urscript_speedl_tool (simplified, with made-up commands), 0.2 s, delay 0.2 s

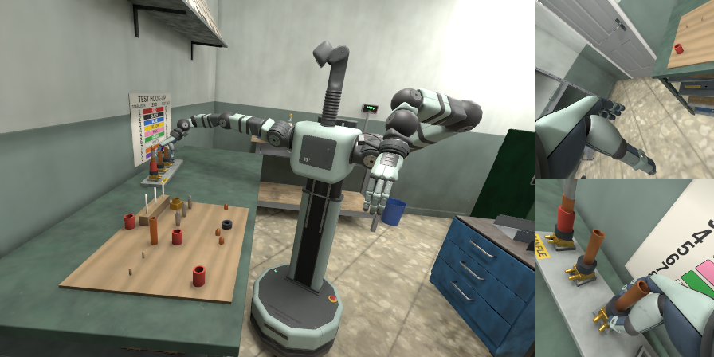R -500 389 1238, 11 97 -23, -90 1 -43, 33, tips 12 19 105, 20 64 105, 5 64 105, -8 34 55. L 272 213 516, 0 100 0, 50 0 86, 81, tips 13 10 103, 18 -89 104, 3 -89 105, -11 -90 102. Base. Camera 455, 4 34 94, 99 -11 0

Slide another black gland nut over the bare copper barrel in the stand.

right: speedl(in_tool([0.002, -0.003, 0.000, -0.15, -0.01, 0.66]), a=5)
right: rq_move(209)
right: set_thumb([0.005, 0.024, -0.010])
right: set_index([-0.002, -0.010, 0.000])
right: set_middle([0.000, -0.010, -0.005])
right: set_ring([0.000, 0.000, -0.007])
left: speedl(in_tool([0.000, -0.002, 0.001, 0.00, 0.00, 0.00]), a=5)
left: rq_move(0)
left: set_thumb([0.000, 0.000, 0.000])
left: set_index([0.000, 0.000, 0.000])
left: set_middle([0.000, 0.000, 0.000])
left: set_ring([0.000, 0.000, 0.000])
set_base([0.000, 0.000, 0.00])
